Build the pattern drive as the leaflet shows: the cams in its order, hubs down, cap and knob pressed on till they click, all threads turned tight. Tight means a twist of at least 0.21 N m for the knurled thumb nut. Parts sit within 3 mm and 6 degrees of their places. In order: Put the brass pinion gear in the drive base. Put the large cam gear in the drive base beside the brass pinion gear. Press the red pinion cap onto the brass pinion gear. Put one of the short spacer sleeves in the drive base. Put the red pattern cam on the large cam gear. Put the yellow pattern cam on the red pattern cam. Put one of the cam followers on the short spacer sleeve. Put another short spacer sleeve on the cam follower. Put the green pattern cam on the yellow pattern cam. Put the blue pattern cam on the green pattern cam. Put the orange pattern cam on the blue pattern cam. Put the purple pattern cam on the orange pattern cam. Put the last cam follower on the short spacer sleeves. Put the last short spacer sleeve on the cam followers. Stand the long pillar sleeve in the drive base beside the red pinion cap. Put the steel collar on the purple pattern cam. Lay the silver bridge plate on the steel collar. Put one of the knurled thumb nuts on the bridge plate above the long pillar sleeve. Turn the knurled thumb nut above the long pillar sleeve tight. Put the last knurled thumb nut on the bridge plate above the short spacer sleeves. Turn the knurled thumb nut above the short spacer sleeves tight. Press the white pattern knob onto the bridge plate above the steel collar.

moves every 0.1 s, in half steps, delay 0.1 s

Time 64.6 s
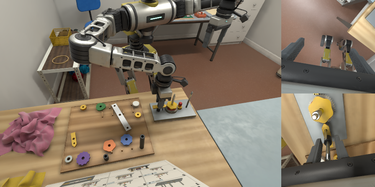C544 R527629358500600500516500401030e457560359 L595584421500600500416500446110e633543481

R500488500
R500466500
R497434500
R496402501
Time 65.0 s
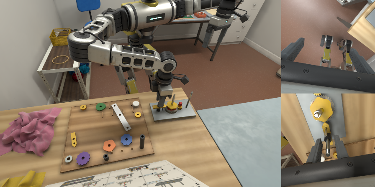C544 R527624358500600500516500401030e456559359 L595584421500600500416500446110e633543481

R465412503500502500500
R413460505501504502500
R378504508501510502510
R369526510500516500500
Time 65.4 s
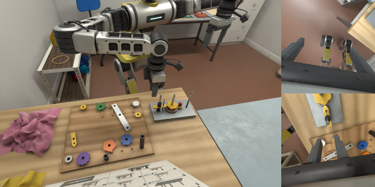C544 R511611359500600500512500401040e439555364 L595584421500600500416500446110e633543481

R369538510500522500518
R369544510501524502500
R372548510501524502500
R377552509501522502500
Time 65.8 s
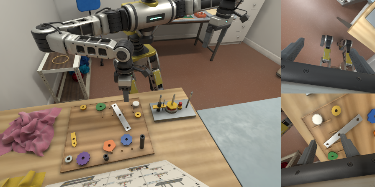C544 R486619361500600500497500400058e419560377 L595584421500600500416500446110e633543481

R381554509501518502500
R385556508500512500500e439514605
R407554507498506501503e457512585
R442546505e481508546
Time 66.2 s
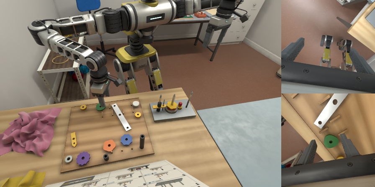C544 R461631363501600500486500401060e402565399 L595584421500600500416500446110e633543481

R474532501
R490514500
hold
R500500500
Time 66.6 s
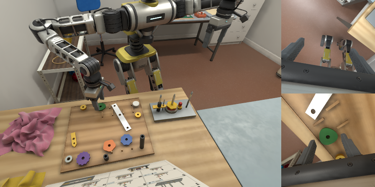C544 R455636363500600500485500401061e399565406 L595584421500600500416500445110e633543481

hold
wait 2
R502512499
R502522499
R500526500
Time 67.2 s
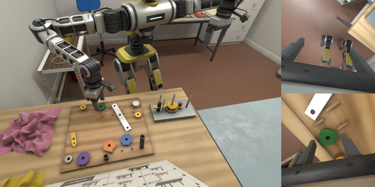C544 R456638363500600500486500401061e399565405 L595584421500600500416500446110e633543481

R501522502
R500512500
R500504500502500499460
R498500501502500499460
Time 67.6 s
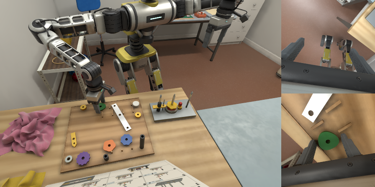C544 R456642363500600500485500401048e400565404 L595584421500600500416500446110e633543481

R500500500500500500460
R500500500500500500490
R501496502500500500490
R507478500500500500490
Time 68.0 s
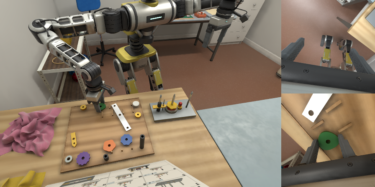C544 R456642363500600500485500401047e400565404 L595584421500600500416500446110e633543481

R520456498
R555436498500498500500
R586426497500494500500
R608428497501488502500
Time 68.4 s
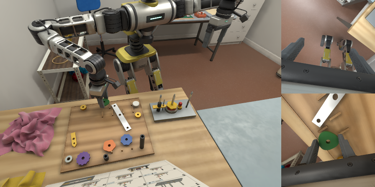C544 R467629363500600500487500401047e403564396 L595584421500600500416500446110e633543481

R623436496500484500500
R628444497500482500500e594472394
R630448496500480500500e607464402
R631454495500480500500e616460415
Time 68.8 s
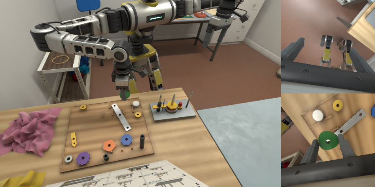C544 R494616362499600500501500400047e423558373 L595584421500600500416500446110e633543481

R633460496500480497500e623460432
R635464497500482497500e624468446
R635468497499486498500e633476459
R634480495499490498500e631480473
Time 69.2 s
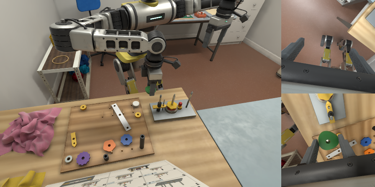C544 R523608361499600500514500401047e452551361 L595584421500600500416500446110e633543481

R624492495
R586514497499498498500
R545530497
R515524497
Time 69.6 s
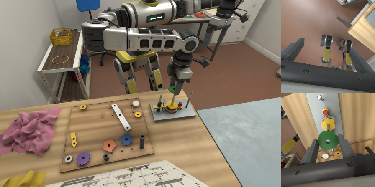C544 R543610361499600500516500401047e471551359 L595584421500600500416500446110e633543481

R503510498
R500502500
hold
hold
R500502500
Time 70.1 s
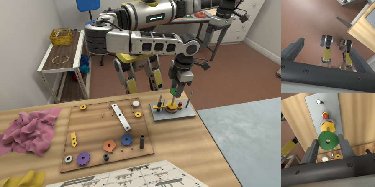C544 R543611361500600500516500401047e471551359 L595584421500600500416500446110e633543481

R500508500
R500516500
R500520500
R500520500
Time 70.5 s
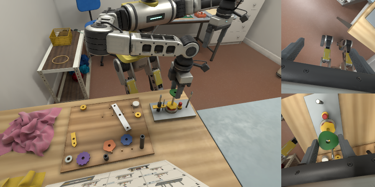C544 R543614361500600500516500401047e471553359 L595584421500600500416500446110e633543481

R500518500
hold
hold
hold
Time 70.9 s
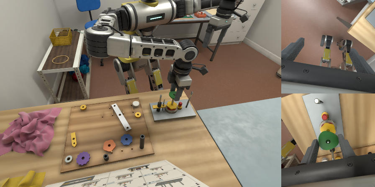C544 R543616361500600500516500401047e472554358 L595584421500600500416500446110e633543481

R500516500
R500534500
R500552500
R500560500
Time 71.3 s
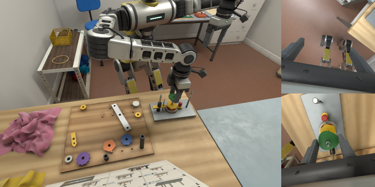C544 R543621361500600500516500401047e472556358 L595584421500600500416500446110e633543481

R501550502
R500534500
R500516500
R500506500
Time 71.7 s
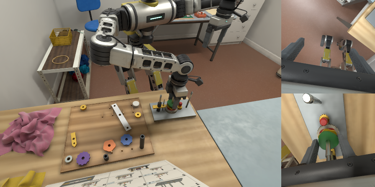C544 R543631361500600500516500401047e473561358 L595584421500600500416500446110e633543481

hold
R500500500
R500500500500500500515
hold
hold
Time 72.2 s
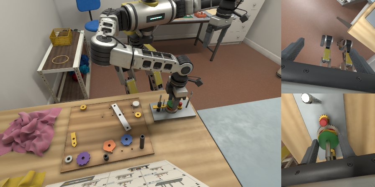C544 R544631361500600500516500401059e473561358 L595584421500600500416500446110e633543481

hold
R500496500
R499478498
R496456498
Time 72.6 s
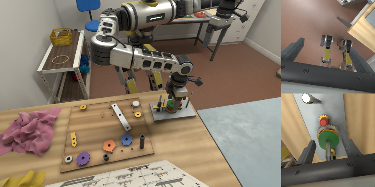C544 R543630361500600500516500401062e473561358 L595584421500600500416500446110e633543481

R485430489500504500500
R470412475500512500500
R443422455500522500500
R420448436501530502500e427478508
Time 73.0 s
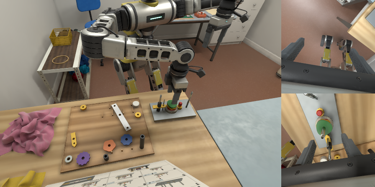C544 R536613355500600499507499400062e464553359 L595584421500600500416500446110e633543481

R406480427501536502500e418492512
R404508424500540500497e422506514
R404530424500542500500e432520514
R406542427500542500500e440522516
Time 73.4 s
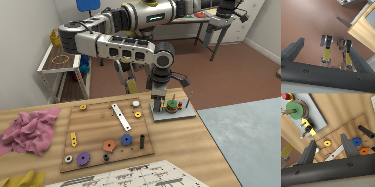C544 R516613339500600500478500402059e447554361 L595584421500600500416500446110e633543481

R410556429500536500500e452520515
R415562433500528500500e460524513
R423568440498520501500
R434570449498510501500
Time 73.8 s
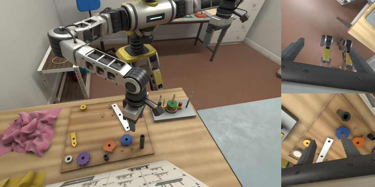C544 R497626324500600500457500410059e438560364 L595584421500600500416500446110e633543481

R457562467
R480548485
R494526495
hold
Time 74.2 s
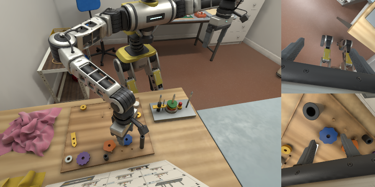C544 R491636320500600500456500410059e438563365 L595584421500600500416500446110e633543481

hold
hold
R500510500500502500500
R500522500
R501526502
